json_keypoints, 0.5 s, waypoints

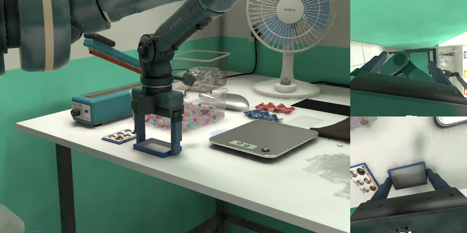R 200 -451 764, 0 0 -100, -86 -50 0, 91. L 78 343 513, 80 -57 -18, -8 -41 91, 110. Base. Camera -788 -144 1125, 91 -32 -28, -33 -94 0
{"right": {"points": [200.3, -451.2, 884.2, 247.7, -423.4, 764.0, 151.9, -479.2, 764.5]}, "left": {"points": [-17.6, 412.0, 534.4, 73.1, 317.1, 571.8, 83.8, 369.8, 453.4]}, "base": [0.0, 0.0, 0.000]}

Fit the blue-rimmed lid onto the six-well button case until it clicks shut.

{"right": {"points": [203.2, -449.9, 902.2, 243.7, -423.2, 782.1, 161.7, -476.9, 782.4]}, "left": {"points": [-17.6, 412.0, 534.4, 73.1, 317.1, 571.7, 83.8, 369.8, 453.4]}}
